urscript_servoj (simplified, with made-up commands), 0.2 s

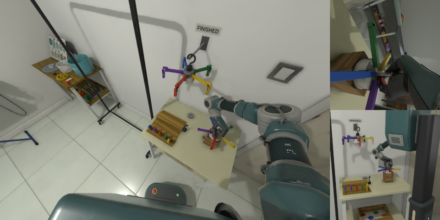R joints 75 30 -117 59 97 -106 132, 448 -273 135, -56 20 -81, -40 -91 6, 2, tips 15 33 124, 16 57 126, 6 45 66, -10 42 58, -22 41 53. Torso joints 840. Base. Camera 128 6 787, 60 8 -80, 13 -99 0
servoj([1.3047, 0.5246, -2.0430, 1.0269, 1.6865, -1.8475, 2.3096])
rq_move(248)
set_thumb([0.015, 0.033, 0.124])
set_index([0.016, 0.057, 0.126])
set_middle([0.006, 0.045, 0.066])
set_ring([-0.010, 0.042, 0.058])
set_little([-0.022, 0.041, 0.053])
set_torso([0.840])
set_base([0.000, 0.000, 0.0000])

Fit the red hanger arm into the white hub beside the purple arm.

rq_move(244)
set_thumb([0.015, 0.032, 0.124])
set_middle([0.006, 0.045, 0.065])
set_little([-0.021, 0.041, 0.053])
